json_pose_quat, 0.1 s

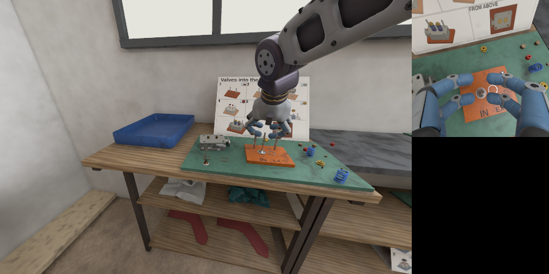R 770 89 94, 55 -12 -83, -22 -98 -1, 19, tips 18 -18 131, 18 18 131, -18 17 130, -18 -17 130. Base. Camera 314 207 261, 90 17 -40, 18 -98 0
{"arm": {"position": [0.770, 0.089, 0.094], "rotation": [0.029, 0.949, -0.108, 0.294], "gripper": 0.019, "thumb": [0.018, -0.018, 0.131], "index": [0.018, 0.018, 0.131], "middle": [-0.018, 0.017, 0.130], "ring": [-0.018, -0.017, 0.130]}, "base": [0.000, 0.000, 0.000]}

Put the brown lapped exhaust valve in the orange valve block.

{"arm": {"position": [0.768, 0.095, 0.102], "rotation": [0.026, 0.950, -0.100, 0.294], "middle": [-0.018, 0.017, 0.131], "ring": [-0.018, -0.017, 0.131]}}
